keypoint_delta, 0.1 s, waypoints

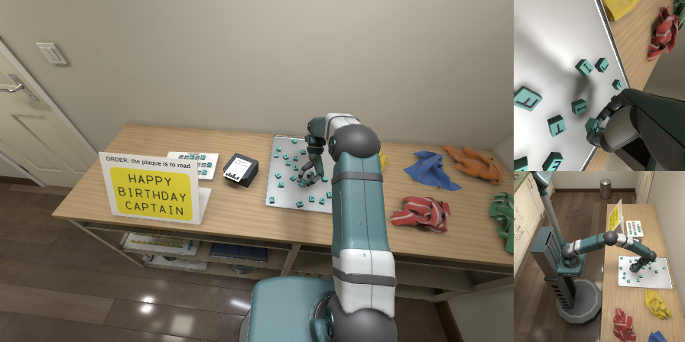R 193 699 515, -63 69 -36, 76 45 -47, 7, tips 15 31 124, 16 62 125, 7 44 63. Base. Camera 747, 0 77 64, 100 0 0

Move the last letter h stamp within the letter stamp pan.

R479499491519518499507504499t501508498i501492498m500500500 B501500500
